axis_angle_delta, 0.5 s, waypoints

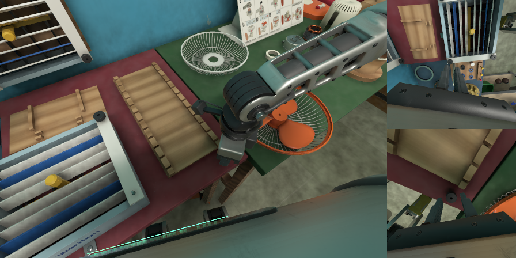R 271 -141 31, 0 -1 -100, 86 -50 0, 42. L 340 349 277, 0 0 -100, -100 0 0, 13. Base. Head -13 57. Camera 108 -16 439, 52 -12 -84, -23 -97 0

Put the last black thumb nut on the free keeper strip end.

right position: 0.0 0.0 -1.4; rotation: 0.12 -0.46 0.88 0.1; gripper: 0.0
left position: 0.0 0.0 0.0
base: 0.0 0.0 0.0
